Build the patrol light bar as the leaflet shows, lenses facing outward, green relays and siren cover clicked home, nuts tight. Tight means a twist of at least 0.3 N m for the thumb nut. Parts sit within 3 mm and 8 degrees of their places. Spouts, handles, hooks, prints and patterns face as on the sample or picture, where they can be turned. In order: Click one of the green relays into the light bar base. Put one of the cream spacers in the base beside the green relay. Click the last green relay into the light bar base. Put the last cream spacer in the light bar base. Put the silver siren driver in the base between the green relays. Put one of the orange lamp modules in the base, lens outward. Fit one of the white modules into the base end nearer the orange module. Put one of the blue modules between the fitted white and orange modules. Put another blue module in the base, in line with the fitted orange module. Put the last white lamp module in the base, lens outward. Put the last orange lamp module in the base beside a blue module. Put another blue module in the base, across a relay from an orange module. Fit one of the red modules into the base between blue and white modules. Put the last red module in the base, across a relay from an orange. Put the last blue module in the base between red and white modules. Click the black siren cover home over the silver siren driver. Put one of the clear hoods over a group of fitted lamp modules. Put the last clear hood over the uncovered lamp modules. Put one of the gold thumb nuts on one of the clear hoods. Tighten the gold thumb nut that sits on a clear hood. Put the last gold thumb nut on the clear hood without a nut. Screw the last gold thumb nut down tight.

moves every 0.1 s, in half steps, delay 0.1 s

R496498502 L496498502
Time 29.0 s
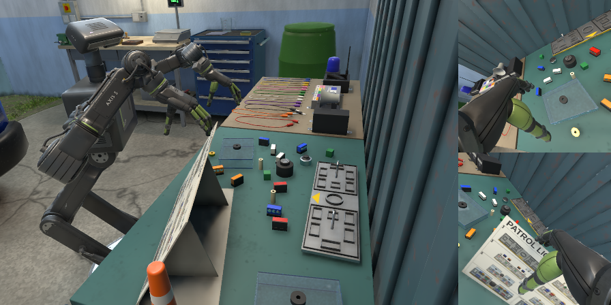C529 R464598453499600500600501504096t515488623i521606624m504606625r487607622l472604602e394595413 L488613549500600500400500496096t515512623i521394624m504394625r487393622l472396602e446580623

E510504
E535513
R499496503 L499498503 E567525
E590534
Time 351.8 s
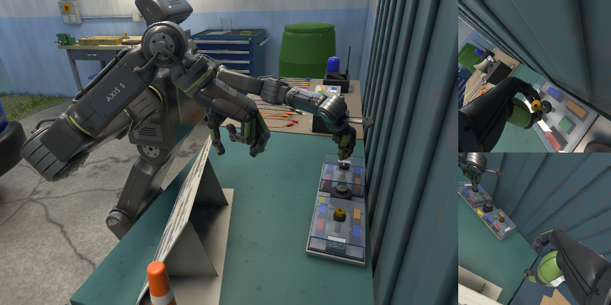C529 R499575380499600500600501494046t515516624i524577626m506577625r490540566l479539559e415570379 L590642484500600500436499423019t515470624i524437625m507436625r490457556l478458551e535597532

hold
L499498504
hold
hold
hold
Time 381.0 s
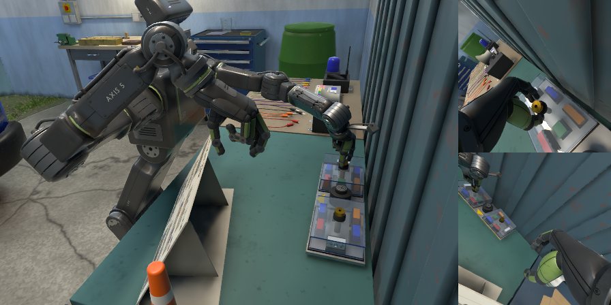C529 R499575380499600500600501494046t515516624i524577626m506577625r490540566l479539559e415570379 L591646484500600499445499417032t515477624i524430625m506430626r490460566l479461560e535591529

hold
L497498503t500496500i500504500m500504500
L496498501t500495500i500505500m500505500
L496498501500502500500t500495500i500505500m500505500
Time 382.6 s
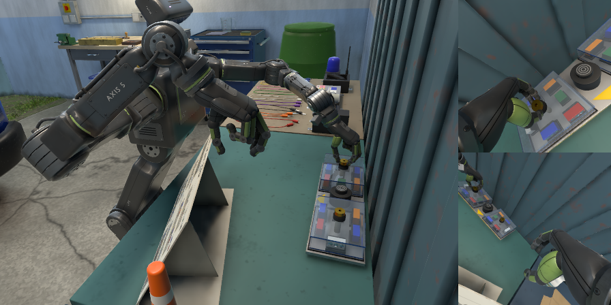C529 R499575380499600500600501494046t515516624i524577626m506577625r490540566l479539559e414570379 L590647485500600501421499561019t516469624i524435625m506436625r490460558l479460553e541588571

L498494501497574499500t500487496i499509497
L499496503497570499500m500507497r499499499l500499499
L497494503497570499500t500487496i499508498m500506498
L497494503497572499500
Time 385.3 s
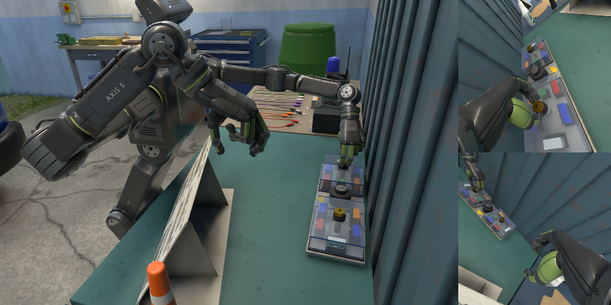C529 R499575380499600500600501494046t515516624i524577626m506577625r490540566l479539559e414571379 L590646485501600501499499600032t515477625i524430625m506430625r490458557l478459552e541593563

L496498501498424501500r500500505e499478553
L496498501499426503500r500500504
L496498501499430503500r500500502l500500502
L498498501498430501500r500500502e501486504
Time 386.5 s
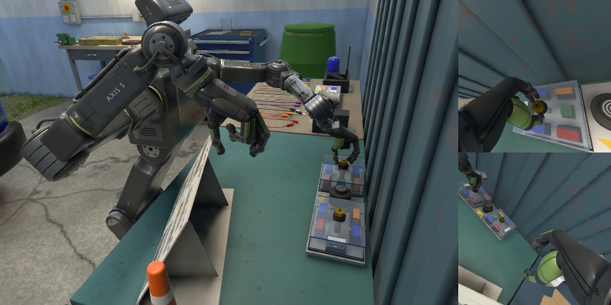C529 R499575380499600500600501494046t515516624i524577626m506577625r490540566l479539559e415571379 L590646484501600499406500466033t515477625i524429625m506430625r490460566l479461560e541588550

L497500503501404502500
L497500503501414502500
L497500503501444502500
L494500502501478502500
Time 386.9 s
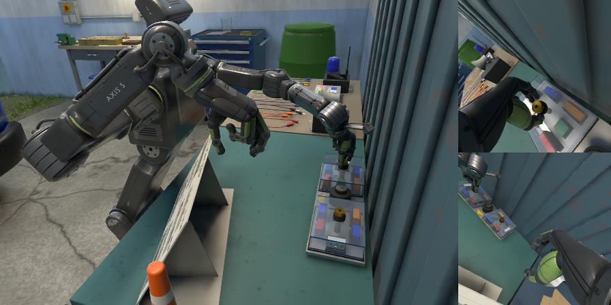C529 R499575380499600500600501494046t515516624i524577626m506577625r490540566l479539559e415571379 L590646484500600499443500418033t515477625i524429625m506430625r490460566l479461560e535590530

hold
L497498505500500500500
L499498504t500497500i500503500m500502500
Lt500494500i500505500m500505500
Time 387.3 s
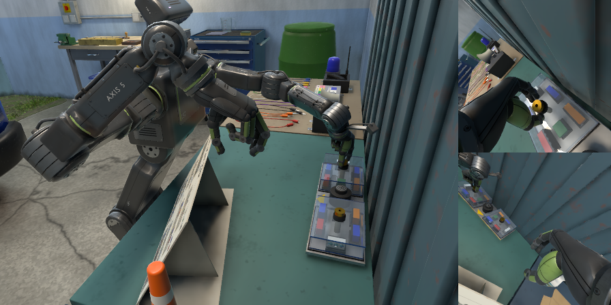C529 R499575381499600500600501494046t515516624i524577626m506577625r490540566l479539559e415571379 L590646485500600499445500417032t515477625i524430625m506430625r490460566l479461560e535590529

L499500504i500505500
L499500504500502500500t500495500i500505500m500505500
L499500504500504500500t500495498i500503499m500502499e501494496
L499498504500518500500t501488496i499506498m500504498r500500498l500500498
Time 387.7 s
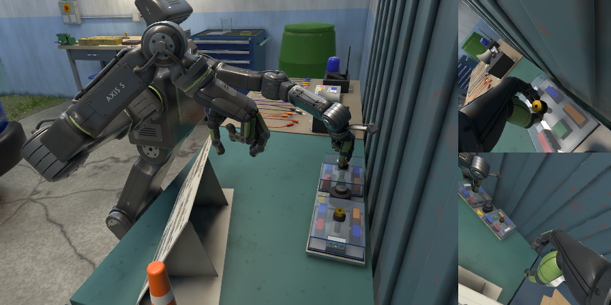C529 R499575380499600500600501494046t515516624i524577626m506577625r490540566l479539559e415570379 L590646485500600500443500418022t515472625i524435626m506435625r490460566l479461560e535590530

L499498504499538498500t502481494i499508497m499507497r500500497
L499498504499564498500i499509497m499508497l501500497
L499496504500588500500t501482495r500500497e525490593
L500496506500600500500r500500497l501500498
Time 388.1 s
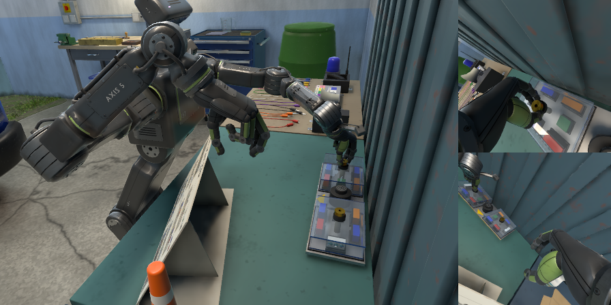C529 R499575380499600500600501494046t515516624i524577626m506577625r490540566l479539559e415570379 L590647484500600500413500452019t516470624i524436625m505437624r490460563l479461557e540589545

L499496504499604498500t501482494l500500498
L499496504499604498500t500482494i498508498r500500497l500500498e506490593
L499496504498604501500
L499496504497596499500t500483495r500500497l500499498
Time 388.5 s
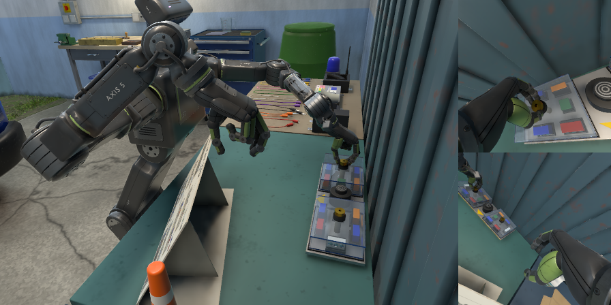C529 R499575380499600500600501494046t515516624i524577626m506577625r490540566l479539559e415571379 L590647485500600500404499528019t516469624i524435625m505436624r491460560l479461554e542587565

L499496504497586499500e496492546
L499494504499582498500t499485495r499499498l500499498
L499494504499576498500
L499496504497570499500t499487496m501507497
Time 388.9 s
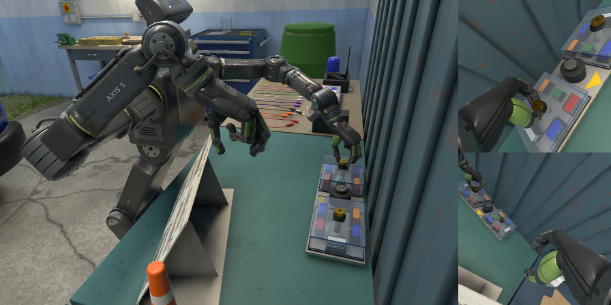C529 R499575380499600500600501494046t515516624i524577626m506577625r490540566l479539559e414571379 L590647485500600501438500578018t516469624i524435625m505436625r490460557l479459552e541587572

L499496504497570499500t499488496r500499499l500499499
L499494504500572500500m501506497
L501494504500574500500i499509498r500498499
L499496503497574499500
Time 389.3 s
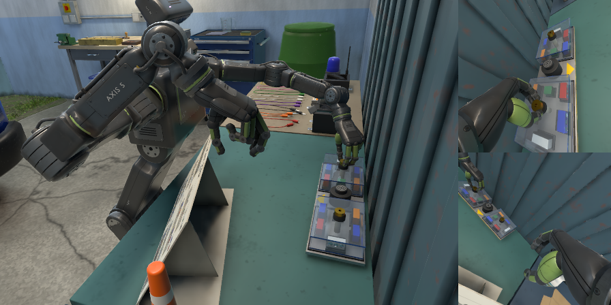C529 R499575380499600500600501494046t515516624i524577626m506577625r490540566l479539559e414571379 L590647485500600501487499599019t516469624i524435625m506435625r490458556l478458551e541592567

L499496504497568499500
L499496504500562500500
L499496503500546500500
hold
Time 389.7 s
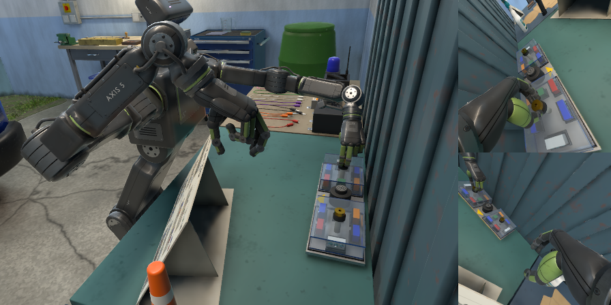C529 R499575380499600500600501494046t515516624i524577626m506577625r490540566l479539559e414571379 L591647485500600500531500595019t515469624i524435626m507435625r490458556l478458551e540593550

hold
hold
hold
L497494503t500491498i499506498m500505499
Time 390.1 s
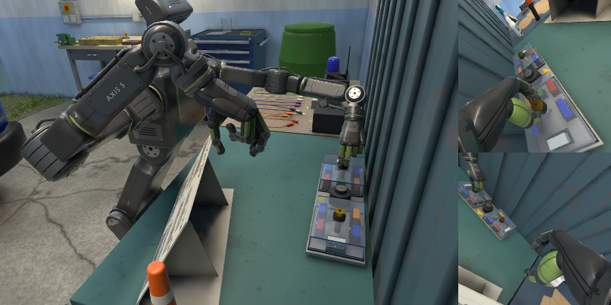C529 R499575380499600500600501494046t515516624i524577626m506577625r490540566l479539559e415571379 L590647485500600500532500595019t515469624i524435626m507435624r490458556l478458551e540593549

L497494503500496500500t500497500i500502500m500502500
L499494504500480500500t500501500i500499500m500499500
L497494505502458499500t500503500i500496500m500497500
L497494505500438500500t500504499i499496499m500496499e504498581
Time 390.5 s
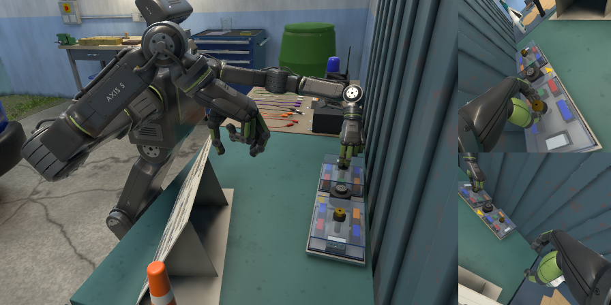C529 R499575380499600500600501494046t515516624i524577626m506577625r490540566l479539559e414571379 L591647485500600501517499599023t515471624i525433626m507433625r490458556l478458551e541594557

L497496503498426501500
L496498501498424501500t500502500i500497500m500499500
L496498499498428501500t500501500r500501502l500501501
L497498499500430500500t500502501m500500501r500503503l500501504
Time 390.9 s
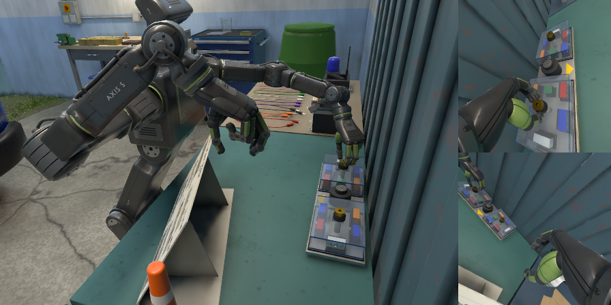C529 R499575381499600500600501494046t515516624i524577626m506577625r490540566l479539559e415571379 L590646485501600500462500593030t515475624i524429625m507431625r490458557l478459551e541590571

L498500501501428502500i499500500m500499500r500502506l500501503
L499498503498428501500r500501504l501501505
L499498503498426501500t500501500r500500503
L499498503501418502500i500501500r500500502l501501504
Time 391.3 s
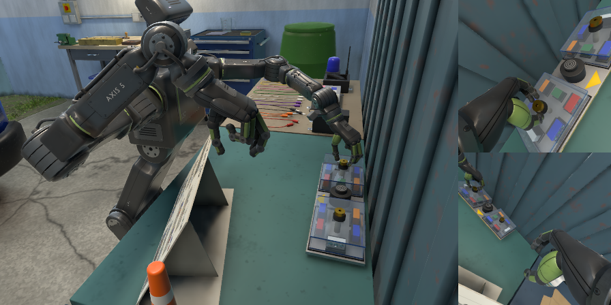C529 R499575380499600500600501494046t515516624i524577626m506577625r490540566l479539559e415571379 L590646485500600500420500560032t515476624i523429625m507430625r490460562l479460557e541586571

L501498502500406500500r500500502
L500498500500400500500r500500502
L498498501500398500500r500500502l500500501
L499498503500398500500r500500502
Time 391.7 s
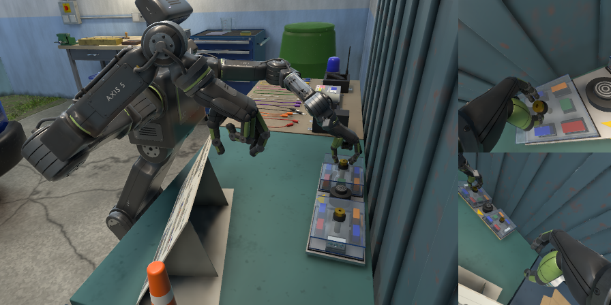C529 R499575380499600500600501494046t515516624i524577626m506577625r490540566l479539559e415571379 L591646485500600500400500491032t515477624i524430625m507430625r490460565l479461559e542587557

L499500503501400502500e485508398
L497500503501406502500
L497500503501416502500
L495502504501446502500
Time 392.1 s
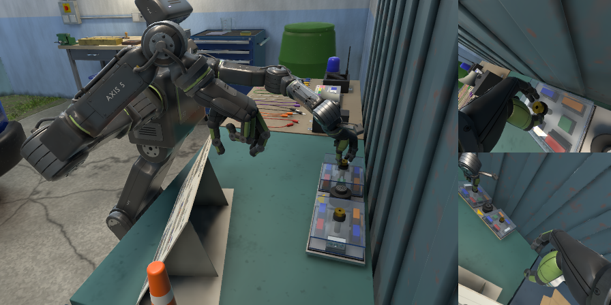C529 R499575380499600500600501494046t515516624i524577626m506577625r490540566l479539559e414570379 L591646485501600499430500428032t515477624i524430625m507430625r490460566l479461559e538589536

L495500504501480502500
L497498505500496500500
hold
L499498503t500497500i500504500m500503500
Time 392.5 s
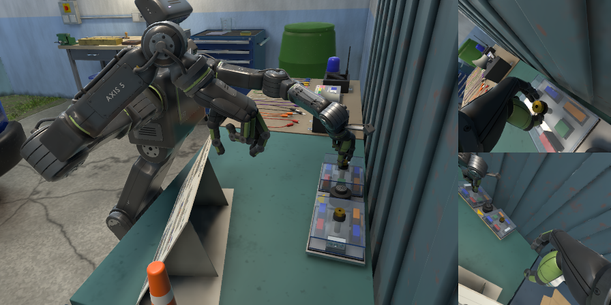C529 R499575380499600500600501494046t515516624i524577626m506577625r490540566l479539559e415570379 L590646485500600500437500422032t515477624i524430625m507430625r490460566l479461559e537590533

Lt500496500i500505500m500504500
L497498499t500496500i500505500
L498498501500502500500t500501500i500504500m500504500
L499498503500504500500t501498500i500501500m499500500
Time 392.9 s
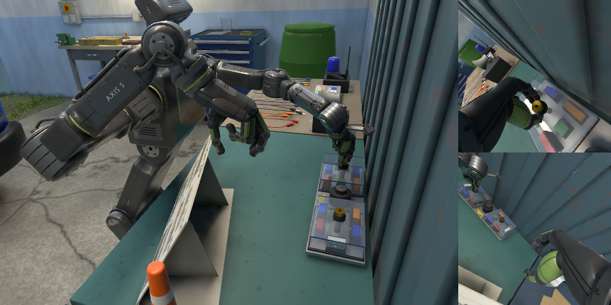C529 R499575380499600500600501494046t515516624i524577626m506577625r490540566l479539559e414570379 L590646484500600500437500423024t514474624i524435626m507434625r490460566l479461559e536590532

L499498504500520500500t501490498i499505499m499504499r500499498l500500498
L499498503500540500500t502482495i499508497m499507497r500500497
L499496503499564498500t501486496i499507498m500505498l501500497e521486569
L499496504497586499500i499507498m500504499r500500497
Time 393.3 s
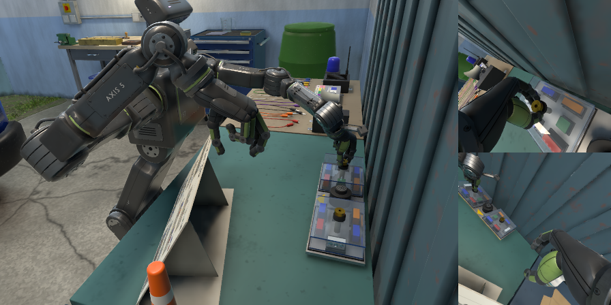C529 R499575380499600500600501494046t515516624i524577626m506577625r490540566l479539559e415571379 L590647484500600500417501444020t515471624i523436625m506436624r490460563l479461557e539589542

L499496504498598501500t501485496i499508498m500505499r500500497l501499498
L499496504500600500500t501483495i499510497m500506498r500500497l500500498
L499496503499600498500r500500497l500500498e504492581
L499496503497600499500t500482495i499511497m500507498l500500498
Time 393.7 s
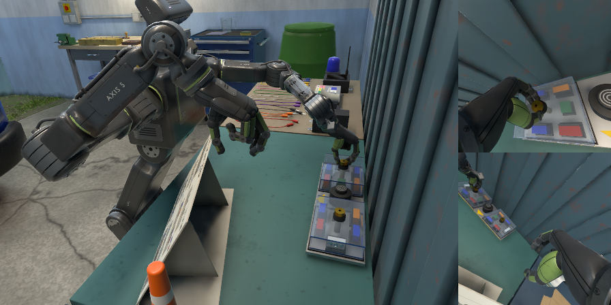C529 R499575380499600500600501494046t515516624i524577626m506577625r490540566l479539559e415571379 L590647485500600501401500516019t516471624i524436625m506437624r490460560l479460555e542587562

L499494503498592501500r500499497l500499498e497496554
L499494503500584500500e497490535
L499496503497578499500t500487496i499509497m500506497l500499498
L499496503497574499500t500489497i499507498m500504498r499499499
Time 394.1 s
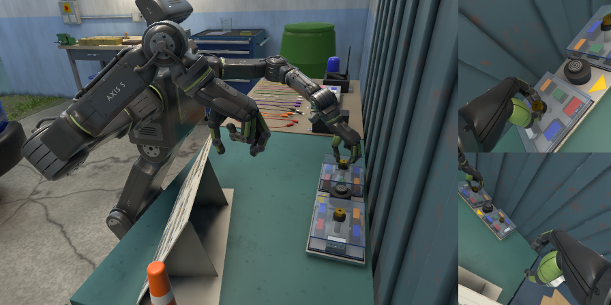C529 R499575380499600500600501494046t515516624i524577626m506577625r490540566l479539559e415571379 L590647485500600501431500573019t515470624i524436626m506437625r490459557l479459552e541586571

L499494503498570501500t499492498i499506499
L499494503498570501500i499506498m500503499r500499499l500499499
L499494503497572499500t499494498m500503499r500499499
L499496503499574498500t499496499i499505498m500502499
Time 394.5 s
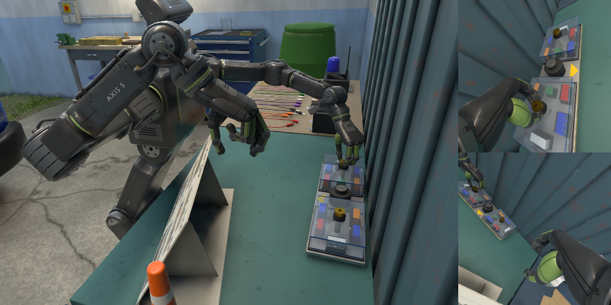C529 R499575380499600500600501494046t515516624i524577626m506577625r490540566l479539559e415571379 L590647485500600500478500598020t515471624i524436625m506436625r490458556l478458551e541592568

L499496503499570498500i499505499r500499501l501500501
L499496503499564498500t500493499i499506499m500503499
L499496503499558498500t500490498m500504499
L499496503499538498500t500491498r500500499
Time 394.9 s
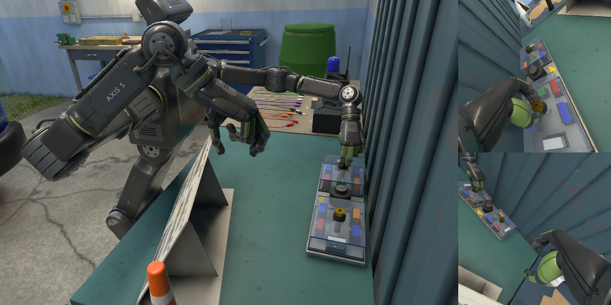C529 R499575380499600500600501494046t515516624i524577626m506577625r490540566l479539559e415571379 L590647485500600500526500596020t515471624i524436626m506436625r490457557l479458552e541593552

L497496503i499507498l500500499
L497496503500502500500i499506498
Lt499494499i499505499m500502500
Lt499495499i499504499m500501500r500500501l500501501
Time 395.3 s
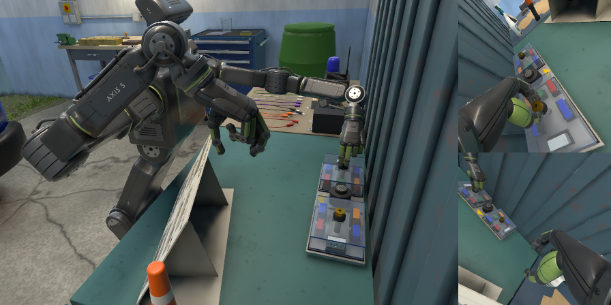C529 R499575380499600500600501494046t515516624i524577626m506577625r490540566l479539559e415571379 L590647485500600500533500595021t515472625i524436626m506436625r490458556l478458551e540593549

Lt499496499i500503499
Lt500498499i500501499m500501499
L499494504502498499500t500501500i500499500m500499500r500500499l500499499
L499494504502480499500t500503500i500497500m500497500
L497496503500458500500t500505500i500496500m500495500
L496498506500440500500t500505500i500494500m500495500r500500503l501502502e504500581
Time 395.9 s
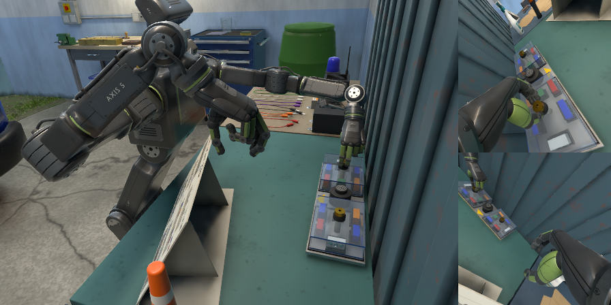C529 R499575380499600500600501494046t515516624i524577626m506577625r490540566l479539559e415571379 L591646484500600501522499598025t515474625i524434626m506434625r490458556l478458551e541594556

L497498505500428500500t500502500i500496500m500496500r500501504l500501503
L497498503498424501500r500503505l501502506
L496498499498426501500r500501505
L497496499498428501500r500501504l500500502
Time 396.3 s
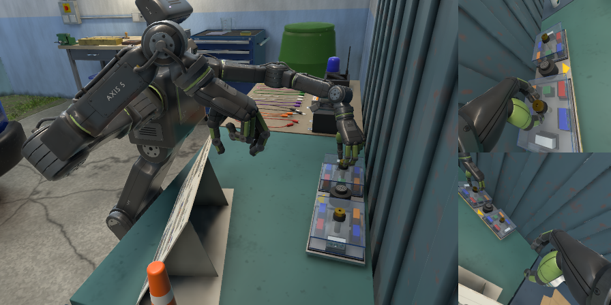C529 R499575381499600500600501494046t515516624i524577626m506577625r490540566l479539559e415571379 L590647485500600501469499595033t515477625i524429626m506430625r491460561l479460556e541590570

L498498501498430501500r499499503l500500502
L499500503500428500500r500500502
L499498503500428500500r500500502l501501503
L499498503500422500500l500500501
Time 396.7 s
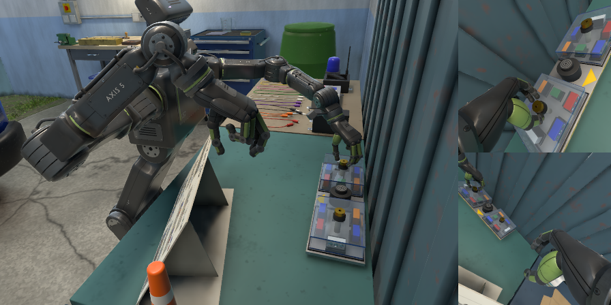C529 R499575380499600500600501494046t515516624i524577626m506577625r490540566l479539559e415571379 L590646485500600501425500566033t515477625i524429626m506430625r490460565l479461558e541586570

L499498503500408500500l500500501
L500498500500398500500
L500498500500396500500
L501498502500396500500e493506401
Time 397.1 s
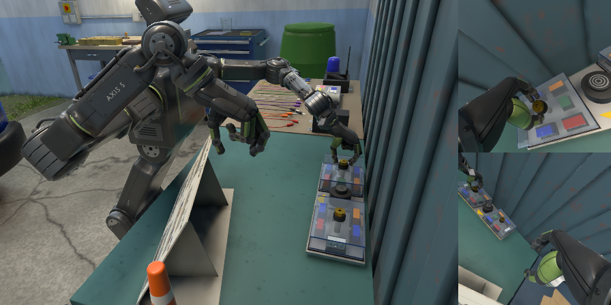C529 R499575380499600500600501494046t515516624i524577626m506577625r490540566l479539559e415571379 L590646484500600500400500502033t515477625i524429626m506430625r490460566l479461559e542587557

L499500503501396502500
L497500503501400502500
L495502504501408502500
L497500503500430500500
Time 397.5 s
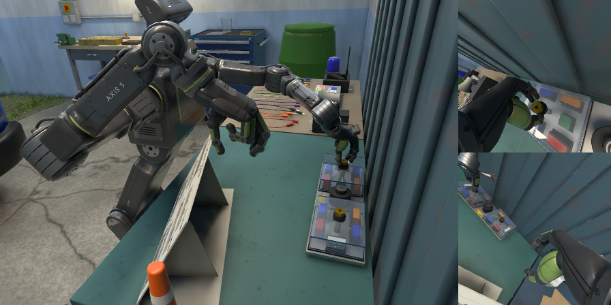C529 R499575380499600500600501494046t515516624i524577626m506577625r490540566l479539559e414570379 L591646484500600500426500433033t515477625i524429626m506430625r490460566l479461560e537589534

L495500504500464500500
hold
hold
hold
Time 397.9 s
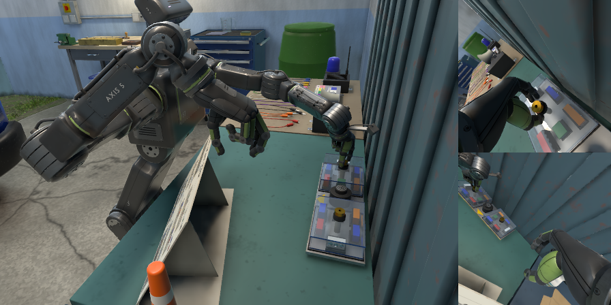C529 R499575380499600500600501494046t515516624i524577626m506577625r490540566l479539559e414570379 L591646485501600500445500417033t515477625i524429626m506430625r490460566l479461560e535590529

hold
hold
L498498501
L498498501
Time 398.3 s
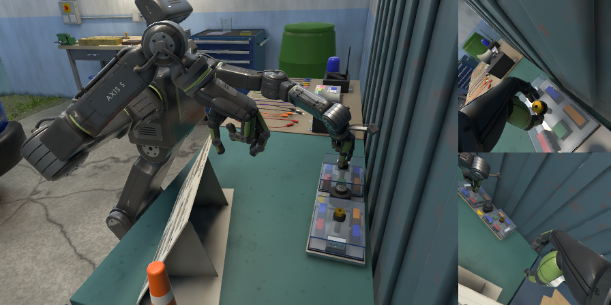C529 R499575380499600500600501494046t515516624i524577626m506577625r490540566l479539559e414570379 L591646484500600500444500417033t515477625i524429626m506430625r490460566l479461560e535590529

hold
hold
L497498505t500495500i500505500m500504500
Lt500494500i500506500m500505500
